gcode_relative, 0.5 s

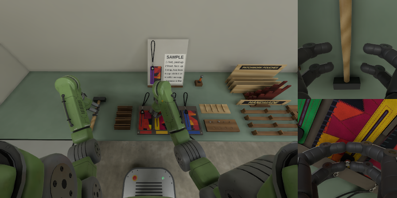R 480 -63 844, 0 0 -100, -56 83 0, 0, tips 18 -8 130, 18 5 130, -18 11 130, -18 -11 130. L 459 362 892, -1 1 -100, 4 100 1, 45, tips 18 31 131, 18 -31 131, -18 -30 130, -18 31 130. Base. Head 0 54. Camera 106 1 1537, 58 0 -81, 0 -100 0

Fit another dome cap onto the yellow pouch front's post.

T1 G91 G1 X-0.3 Y1.1 Z-4.6
T2 G91 G1 X0.0 Y0.0 Z0.0 A0.0 B0.0 C0.0 S45.7
